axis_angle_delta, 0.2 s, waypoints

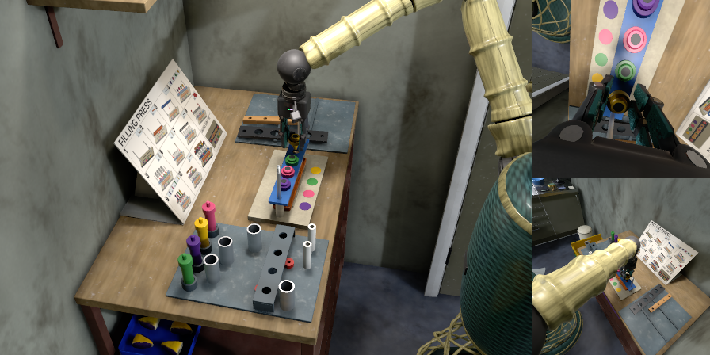R 683 -271 142, 0 1 -100, 100 -2 0, 36. Camera 405 997 1140, 21 -72 -66, -97 -25 -3

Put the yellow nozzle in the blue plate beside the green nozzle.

position: 0.0 -0.5 -0.4; rotation: -0.33 0.01 0.94 1.2; gripper: 3.1
